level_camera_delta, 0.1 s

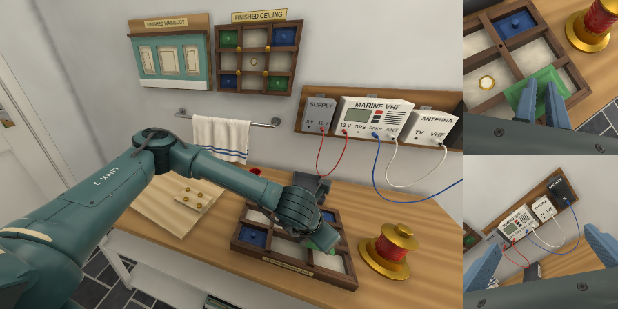R 520 90 51, 31 7 95, 86 40 -31, 110. L 225 391 269, 54 79 29, 47 0 -88, 13. Base. Head 21 30. Camera 497, 0 50 87, 100 0 0

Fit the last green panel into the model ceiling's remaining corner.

R500499500500500500500 L532512481500499500487 B500500500
